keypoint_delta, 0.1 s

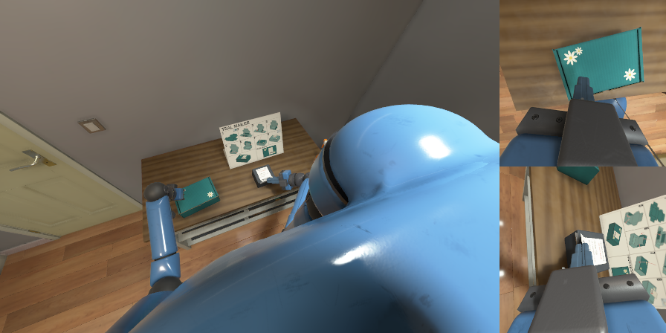R 111 810 436, -80 53 28, -25 -72 65, 1. L -339 764 322, -1 94 33, 100 -1 7, 0. Base. Camera 907, 0 84 54, 100 0 0

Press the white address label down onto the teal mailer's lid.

R500500501500499501502506496 L501499505502500498502500499 B500500500
